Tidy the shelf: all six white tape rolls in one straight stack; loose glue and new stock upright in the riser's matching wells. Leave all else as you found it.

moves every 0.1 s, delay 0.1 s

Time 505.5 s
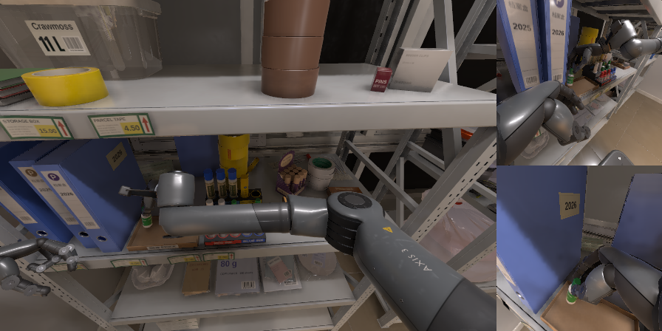C535 R429606343443582491478495597008t517535623i525562624m506558625r486542556e552573304 L398608296566571475464501407035t517479624i526428625m506427625r487460566e389593205

R546490479505512506500e543516491
R546491479504512501500e536510491
R545492479502513496500e529504493
R545492480501513492500e522495496
R545492481500513490500e517490499
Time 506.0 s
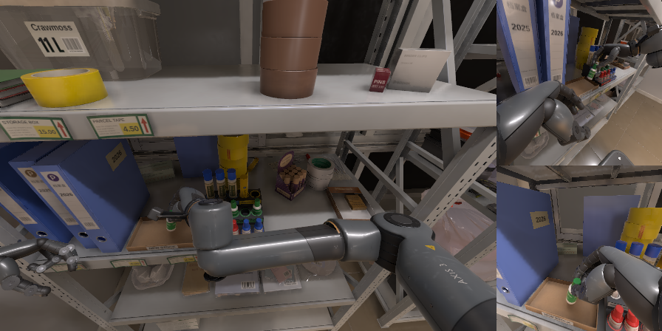C535 R454600333438578512501485599008t517535623i525562624m506558625r486542556e573582299 L398608296566571475464501407035t517479624i526428625m506427625r487460566e388593205

R545493483499513488500e513489500
R544492487499513487500e510490500
R544491494498512486500e511488500
R545490501497511486500e514487499
R543489513496508490500e521487495
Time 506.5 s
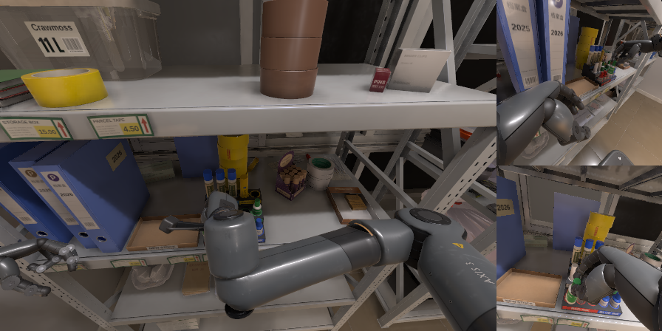C535 R479596325459588524520483596008t517535623i525562624m506558625r486542556e581576298 L398608297566571475464501407035t517479624i526428625m506427625r487460566e388593206

R539489526496505494500e527488491
R533492537496501499500e528491487
R525496543496498503500e528496485
R518506544497496506500e522502485
R512517538498496507500e515507487
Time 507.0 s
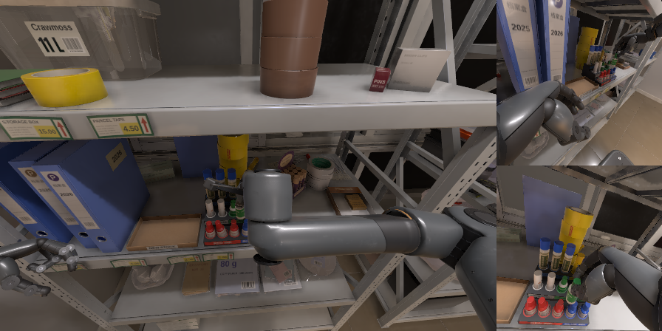C535 R498592340467592519526489596008t517535623i525562624m506558625r486542556e595571293 L398608296566571475464501407035t517479624i526428625m506427625r487460566e388593205

R506523524499497505500
R502523510
R500515502
R499506500
R499502499
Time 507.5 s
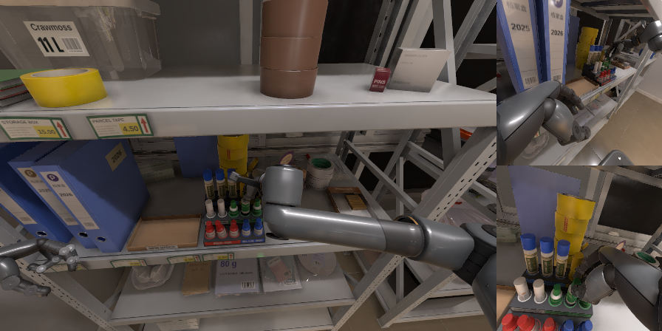C535 R501601351460590516522493597008t517535623i525562624m506558625r486542556e599576288 L398608296566571475464501407035t517479624i526428625m506427625r487460566e388593205

hold
hold
hold
R500501499
R499502499501500499500
R499505499
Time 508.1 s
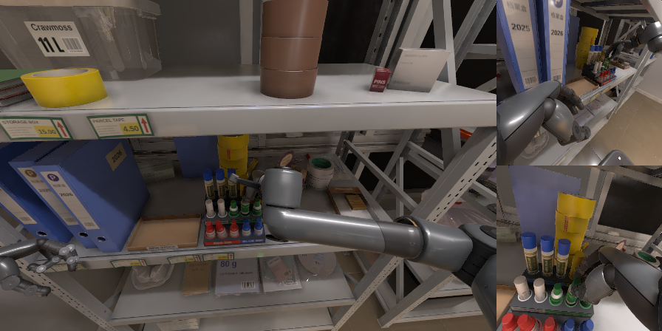C535 R501602351460590516522492597008t517535623i525562624m506558625r486542556e599576288 L398608296566571475464501407035t517479624i526428625m506427625r487460566e388593205

R500508500
R501509500
R501508500
R500508500
R500508500
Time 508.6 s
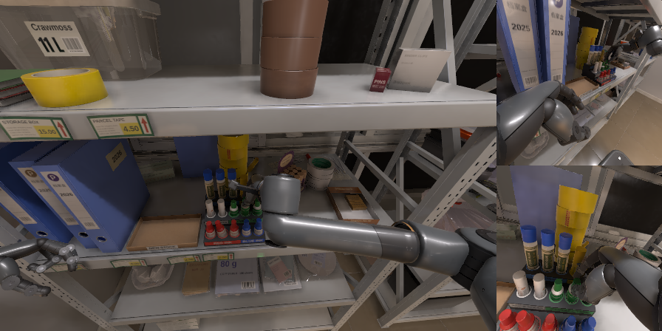C535 R501606351461591517522491597008t517535623i525562624m506558625r486542556e599578287 L398608296566571475464501407035t517479624i526428625m506427625r487460566e388593205

R500505500
hold
hold
Rt502511497i499493498m500493497
Rt501504499i500498499m500498499
